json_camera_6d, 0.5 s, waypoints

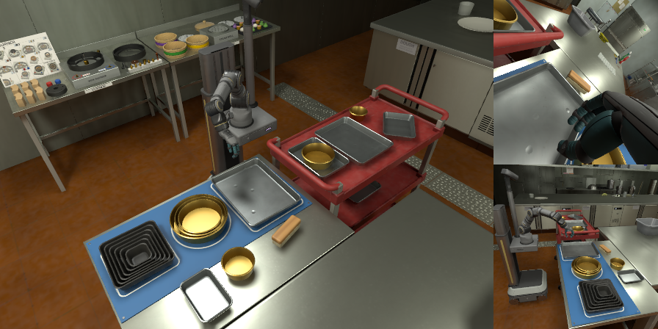R -62 -52 1573, 4 75 66, 58 52 -63, 25, tips 13 21 104, 18 58 105, 3 58 105. Base. Camera 1990, -5 -75 -66
{"arm": {"position": [-0.062, -0.052, 1.573], "rotation": [0.816, -0.406, 0.412, 0.577, 0.523, -0.628], "gripper": 0.025, "thumb": [0.013, 0.021, 0.104], "index": [0.018, 0.058, 0.105], "middle": [0.003, 0.058, 0.105]}, "base": [0.000, 0.000, 0.000]}

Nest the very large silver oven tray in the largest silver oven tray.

{"arm": {"position": [-0.062, -0.053, 1.573], "rotation": [0.816, -0.405, 0.413, 0.577, 0.522, -0.628], "gripper": 0.024, "thumb": [0.013, 0.020, 0.104], "index": [0.018, 0.058, 0.105], "middle": [0.003, 0.057, 0.105]}, "base": [-0.018, 0.156, -0.001]}
